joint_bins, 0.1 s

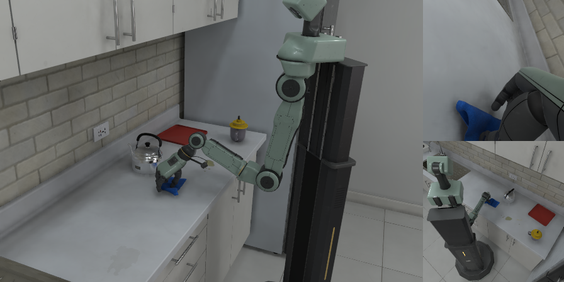R joints 40 2 114 19 -79 -57, 502 -272 924, 7 -34 -94, 97 23 -1, 26, tips 19 25 149, 19 88 150, 8 53 88, -13 48 79. Torso joints 721. Base. Camera 938 1305 1832, -35 -85 -39, -93 36 4

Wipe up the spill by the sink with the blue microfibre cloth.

128 128 128 128 128 128 71 128 128 128 128 128 128 128 128 128 128 128 128 128 128 128 128
